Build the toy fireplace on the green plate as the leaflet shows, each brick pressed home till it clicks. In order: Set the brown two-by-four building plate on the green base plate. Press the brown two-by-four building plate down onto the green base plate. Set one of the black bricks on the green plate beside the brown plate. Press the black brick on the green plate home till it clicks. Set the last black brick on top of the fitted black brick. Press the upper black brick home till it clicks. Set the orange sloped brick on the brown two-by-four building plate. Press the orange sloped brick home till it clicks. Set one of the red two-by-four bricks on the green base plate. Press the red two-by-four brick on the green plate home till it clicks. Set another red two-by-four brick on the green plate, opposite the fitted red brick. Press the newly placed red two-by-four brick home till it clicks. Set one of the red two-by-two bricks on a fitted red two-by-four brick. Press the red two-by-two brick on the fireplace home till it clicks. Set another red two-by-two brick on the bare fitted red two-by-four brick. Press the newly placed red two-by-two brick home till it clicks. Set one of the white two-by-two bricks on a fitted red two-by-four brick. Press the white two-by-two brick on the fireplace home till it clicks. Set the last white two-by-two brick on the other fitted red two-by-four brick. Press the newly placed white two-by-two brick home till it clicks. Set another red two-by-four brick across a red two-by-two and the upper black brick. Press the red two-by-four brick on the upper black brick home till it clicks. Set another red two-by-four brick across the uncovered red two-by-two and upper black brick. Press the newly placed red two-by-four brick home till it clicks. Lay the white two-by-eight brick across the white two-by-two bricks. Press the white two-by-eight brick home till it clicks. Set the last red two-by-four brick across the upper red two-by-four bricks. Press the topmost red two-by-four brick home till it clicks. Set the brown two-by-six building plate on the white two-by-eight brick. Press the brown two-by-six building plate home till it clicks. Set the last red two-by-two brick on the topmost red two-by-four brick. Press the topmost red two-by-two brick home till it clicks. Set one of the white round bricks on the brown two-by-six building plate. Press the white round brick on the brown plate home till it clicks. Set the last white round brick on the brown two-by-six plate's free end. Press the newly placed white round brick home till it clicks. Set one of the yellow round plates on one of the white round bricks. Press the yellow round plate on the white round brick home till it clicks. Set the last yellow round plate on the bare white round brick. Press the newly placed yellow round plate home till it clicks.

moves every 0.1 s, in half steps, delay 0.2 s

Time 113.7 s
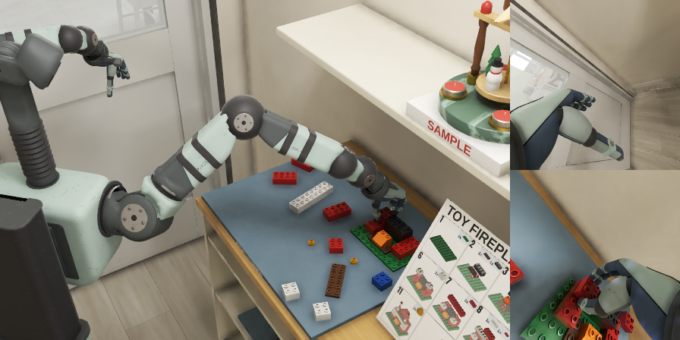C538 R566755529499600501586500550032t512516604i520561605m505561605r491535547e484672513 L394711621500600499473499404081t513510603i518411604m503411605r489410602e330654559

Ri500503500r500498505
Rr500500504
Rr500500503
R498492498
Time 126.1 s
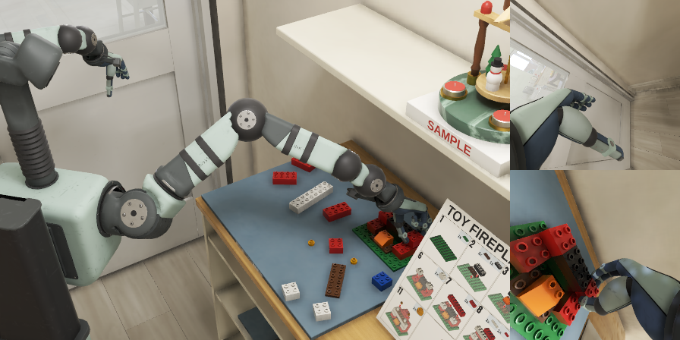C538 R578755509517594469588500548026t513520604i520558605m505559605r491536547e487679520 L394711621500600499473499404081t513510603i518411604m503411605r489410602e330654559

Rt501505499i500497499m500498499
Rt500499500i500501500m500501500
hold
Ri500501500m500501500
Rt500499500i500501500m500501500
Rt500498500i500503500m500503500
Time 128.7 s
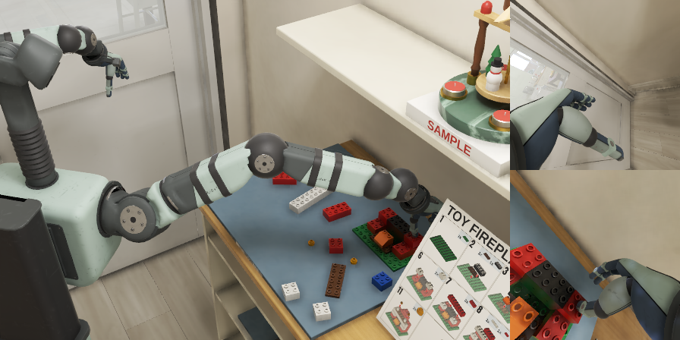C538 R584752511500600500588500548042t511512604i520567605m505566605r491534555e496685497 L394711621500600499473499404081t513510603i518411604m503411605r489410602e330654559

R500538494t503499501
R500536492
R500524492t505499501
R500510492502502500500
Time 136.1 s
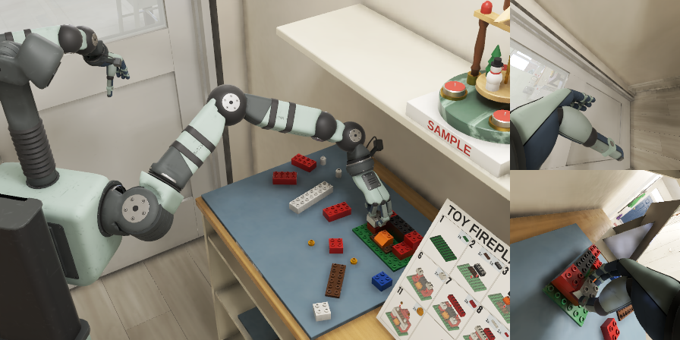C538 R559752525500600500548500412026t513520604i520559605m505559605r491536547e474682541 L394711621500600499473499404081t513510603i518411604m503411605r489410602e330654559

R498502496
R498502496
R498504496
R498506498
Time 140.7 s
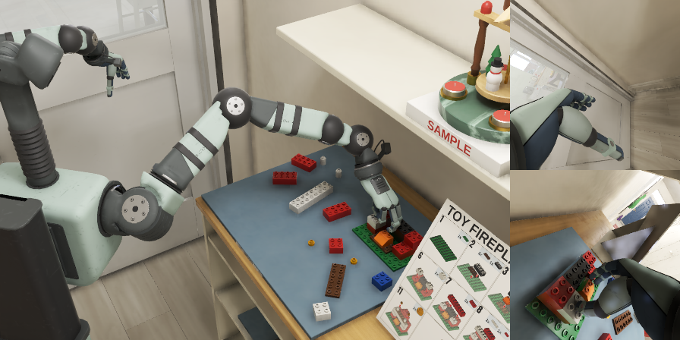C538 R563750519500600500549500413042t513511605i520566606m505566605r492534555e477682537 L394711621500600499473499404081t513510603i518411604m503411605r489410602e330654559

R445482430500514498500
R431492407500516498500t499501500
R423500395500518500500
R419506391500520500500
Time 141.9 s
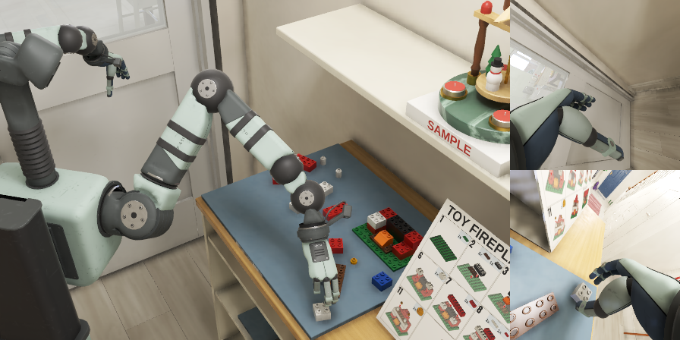C538 R524752465500600500517500401042t512512605i520566606m505566605r492534555e468665529 L394711621500600499473499404081t513510603i518411604m503411605r489410602e330654559

hold
hold
hold
R498520498500502500500
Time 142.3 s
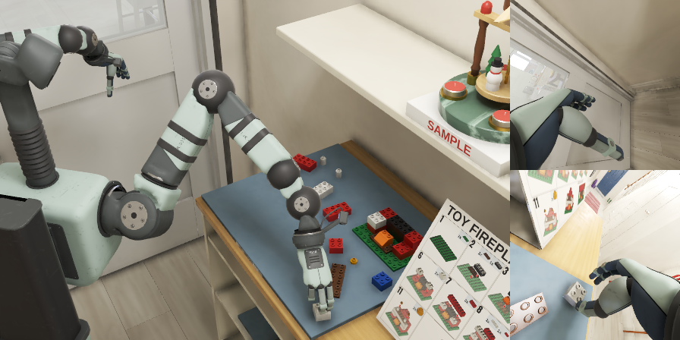C538 R522753463500600500516500401042t512512605i520566606m505566605r492534555e469665527 L394711621500600499473499404081t513510603i518411604m503411605r489410602e330654559

R498542498
R500542498
R500526498
R496512498
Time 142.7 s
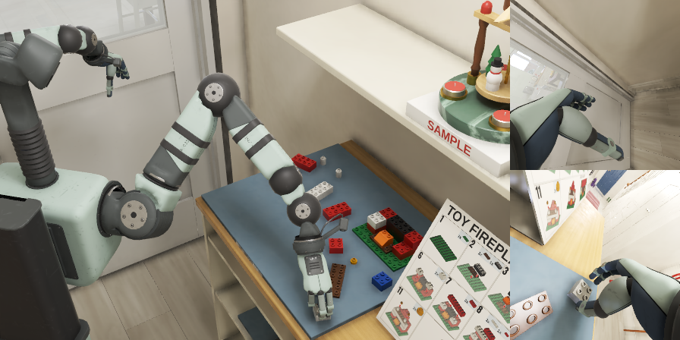C538 R522759463500600500515500401042t512512605i520566606m505566605r492534555e472667527 L394711621500600499473499404081t513510603i518411604m503411605r489410602e330654559

hold
hold
hold
R500498500t500502500i500498500m500498500
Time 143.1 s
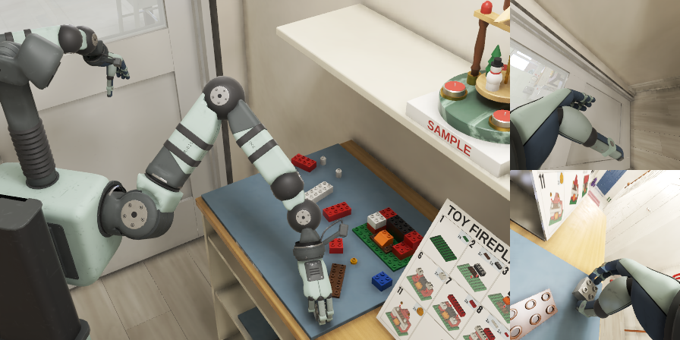C538 R522761463500600500515500401042t512512605i520566606m505566605r492534555e474669527 L394711621500600499473499404081t513510603i518411604m503411605r489410602e330654559

Rt500505500i500494500m500495500
Rt500509500i500491500m500492500
Rt500511500i500489500m500490500
Rt500511500i500494500m500490500
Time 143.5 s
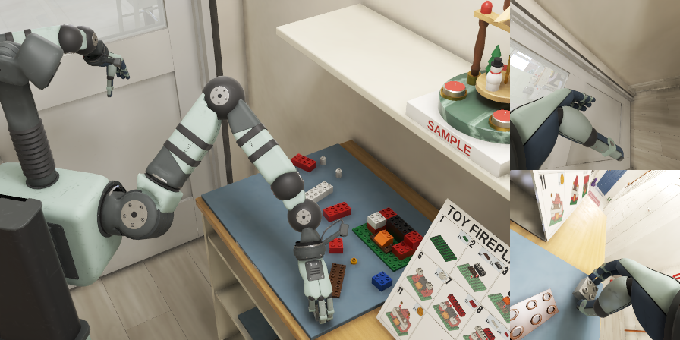C538 R522761463500600500515500401036t513515605i520563606m505563605r492534555e474669527 L394711621500600499473499404081t513510603i518411604m503411605r489410602e330654559

Rt500503499i499498499m500499499
Rt501511497i499495498m500497498r500500499
Rt502518494i499491497m500494496r500500497
R498496498t502519494m500492497
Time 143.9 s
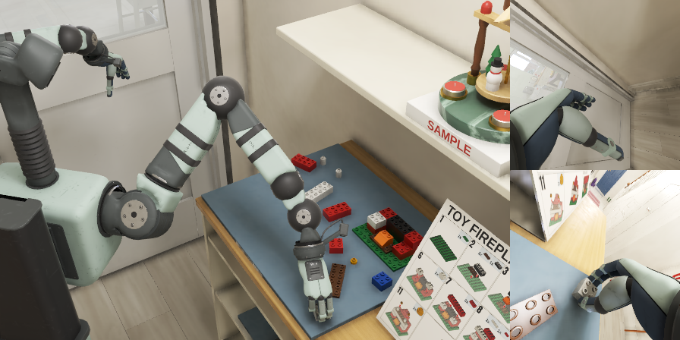C538 R522761463500600500515500401028t512518606i520558606m505558606r492534555e474669527 L394711621500600499473499404081t513510603i518411604m503411605r489410602e330654559

R500482500t502519494i499489497m500491497
R508466508500498500500t502519495r500500498
R526452524500494500500r500500498
R548448542500490500500r500500498
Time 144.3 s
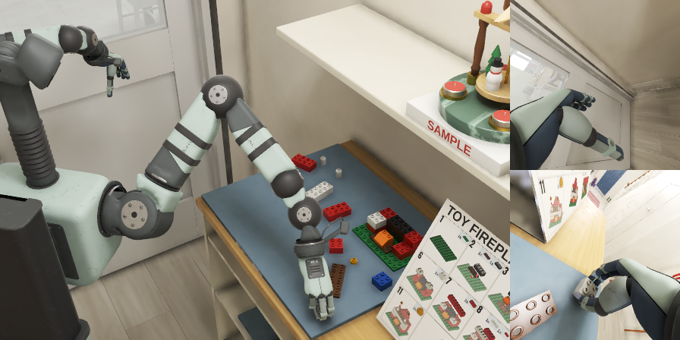C538 R522760463500600500515500401026t513519604i520558605m505559605r492534552e473668527 L394711621500600499473499404081t513510603i518411604m503411605r489410602e330654559

R575462563500484500500
R593480577500480500500r500501498
R603494583500478500500
R603498585500478500500
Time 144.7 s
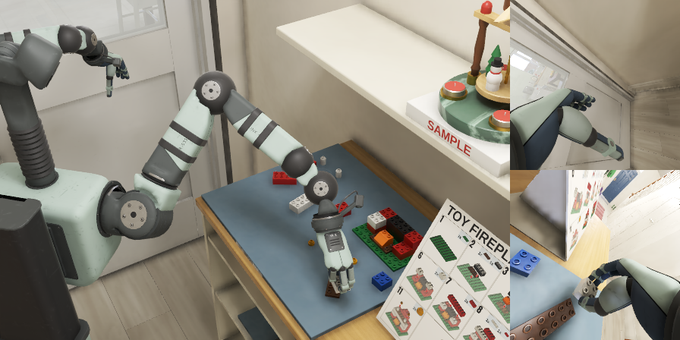C538 R535750475500600500524500403026t513519604i521558605m506559605r492534550e470667529 L394711621500600499473499404081t513510603i518411604m503411605r489410602e330654559

R601500585500478500500r500501498
R595500581500480500500
R581504569500482498500
R562508553500486498500
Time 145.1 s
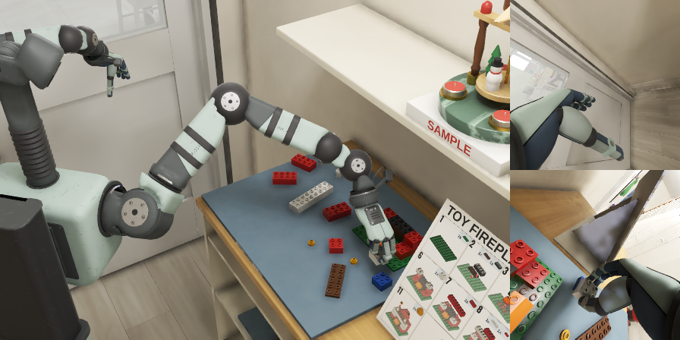C538 R558750493499600500539500408026t513519604i521558605m506559605r492535548e477675530 L394711621500600499473499404081t513510603i518411604m503411605r489410602e330654559

R536508530500492500500
R514508512
hold
hold
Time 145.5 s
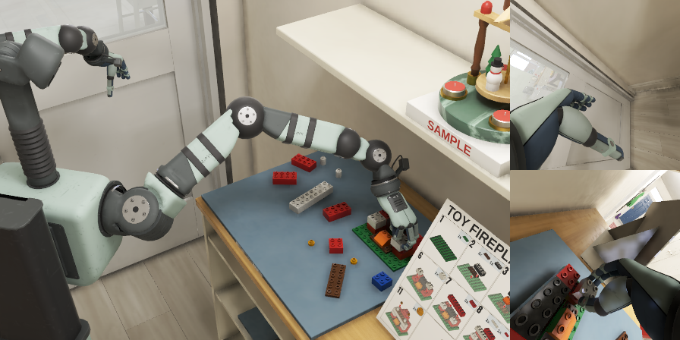C538 R570752503499600500547500412026t513519604i521558605m506559605r492535547e484683530 L394711621500600499473499404081t513510603i518411604m503411605r489410602e330654559

hold
R498498500500498498500
hold
hold
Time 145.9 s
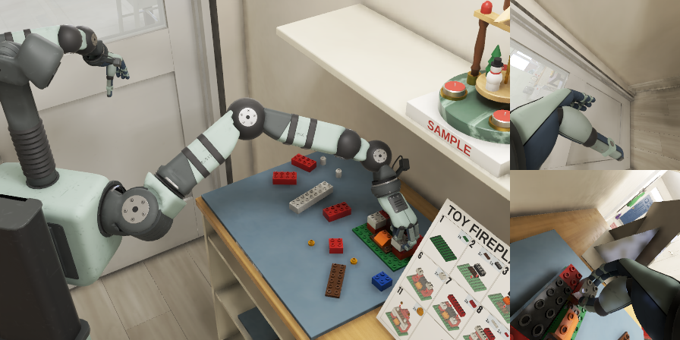C538 R570752503500600500547500412026t513519604i521558605m506559605r492535547e485684530 L394711621500600499473499404081t513510603i518411604m503411605r489410602e330654559

R500500500500502500500
R502502502
R502502500500502500500
R500502498
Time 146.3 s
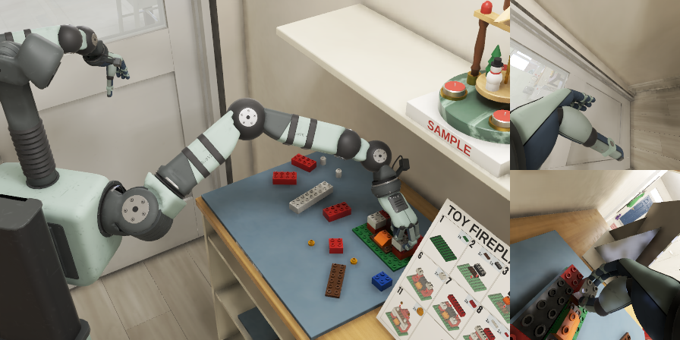C538 R571752504500600500547500412026t513519604i521558605m506559605r492535547e485684530 L394711621500600499473499404081t513510603i518411604m503411605r489410602e330654559

R498502496
R498502496
R498504498
R498506498
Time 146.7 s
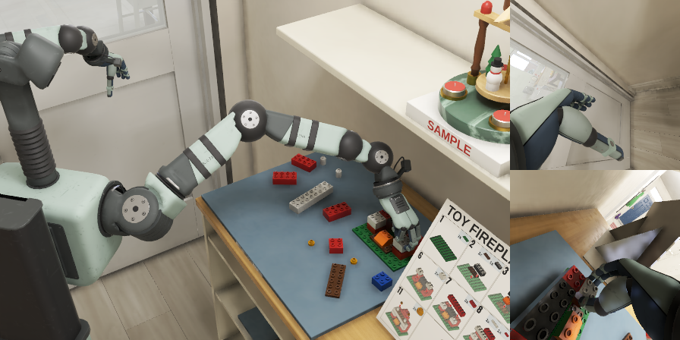C538 R571753504500600500546500411026t513519604i521558605m506559605r492535547e486685530 L394711621500600499473499404081t513510603i518411604m503411605r489410602e330654559

hold
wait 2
Rt501510498i499495499m500496499
R498502498t500501500i500500501m500499500
Rt500499500i500501500m500501500
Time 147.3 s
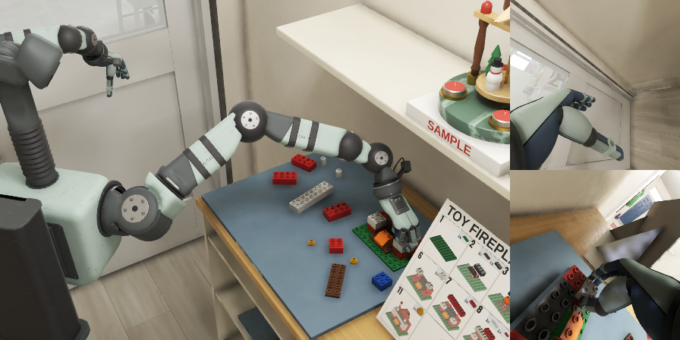C538 R571754504500600500546500411027t513519604i520558605m506558605r492535547e486686530 L394711621500600499473499404081t513510603i518411604m503411605r489410602e330654559

hold
Rt500499500i500501500m500501500
Ri500502500m500502500
Rt500496500i500505500m500505500
Rt500494500i500507500m500506500r500499504
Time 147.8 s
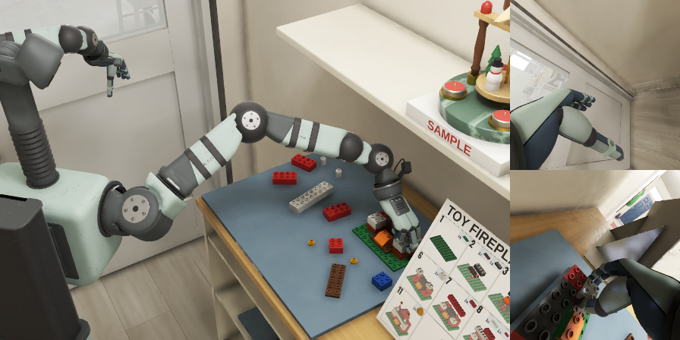C538 R571754504500600500546500411030t513517605i521559605m506560605r492535547e486686530 L394711621500600499473499404081t513510603i518411604m503411605r489410602e330654559

Rt500496500
Rr500499505
Ri499501500r500499505
hold
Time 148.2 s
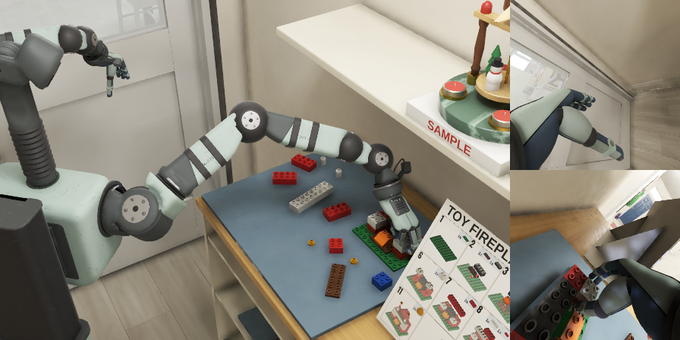C538 R571754504500600500546500411041t512512605i521566606m506566605r492534551e486686530 L394711621500600499473499404081t513510603i518411604m503411605r489410602e330654559

R498492498
R498484498
R498476498
R498472496
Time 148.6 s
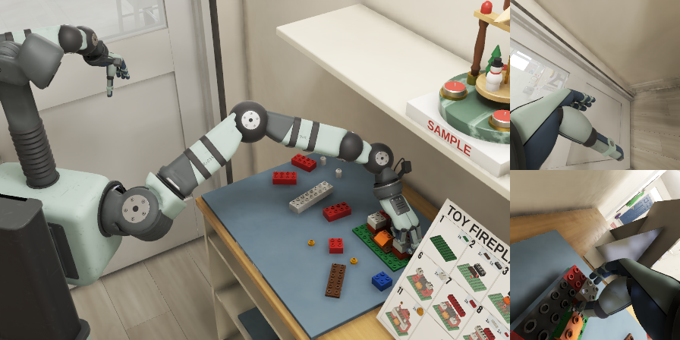C538 R571753504500600500546500411042t512512605i520567606m506566605r492533555e486686530 L394711621500600499473499404081t513510603i518411604m503411605r489410602e330654559

R502474488
R508484478
R510494472
R508500476
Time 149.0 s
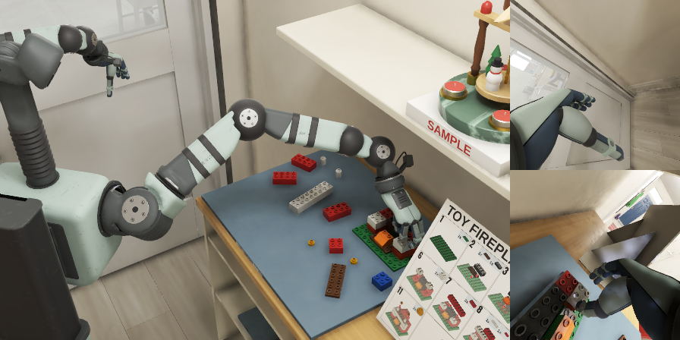C538 R572748502500600500546500411042t512512605i520567606m506566605r492533555e486684528 L394711621500600499473499404081t513510603i518411604m503411605r489410602e330654559

R504506484
R500508494
R498512498
R498518498
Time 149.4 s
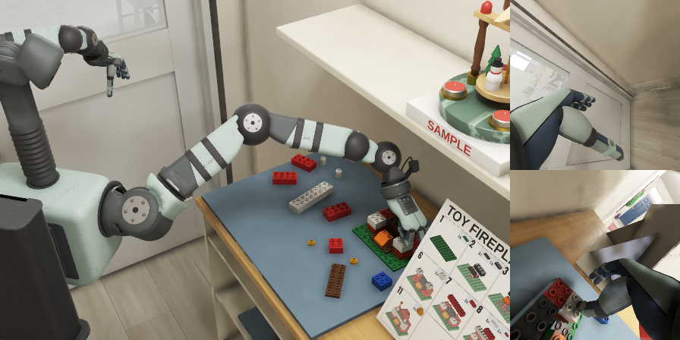C538 R574750498500600500546500411042t512512605i520567606m506566605r492533555e488685526 L394711621500600499473499404081t513510603i518411604m503411605r489410602e330654559

R496522498
R496526498
R496528496t500501500
R498530496
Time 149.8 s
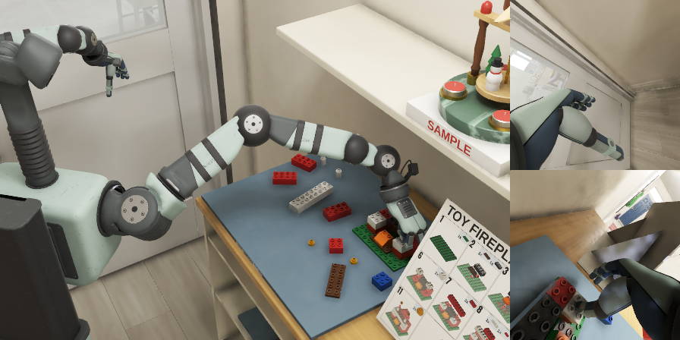C538 R574751498501600500546499411043t513511604i520567606m506566605r492533555e488686526 L394711621500600499473499404081t513510603i518411604m503411605r489410602e330654559

R498520498
R498504498
R498496496
Rt499498501
